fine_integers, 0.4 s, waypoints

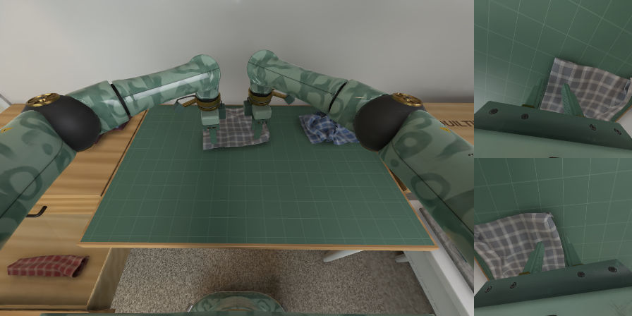R 628 -64 865, 0 1 -100, -99 -14 -1, 36. L 606 80 863, 0 0 -100, 99 14 0, 36. Base. Head 0 52. Camera 178 0 1282, 62 0 -78, 0 -100 0
62790,-6395,86480,-23598,20596,46,3604,60596,7990,86321,20619,23658,50,3557,0,0,0,17,9006

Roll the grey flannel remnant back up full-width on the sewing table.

62524,-6681,81400,-23604,20603,55,3604,60779,8032,81248,20609,23660,77,3557,-1,0,0,17,9019
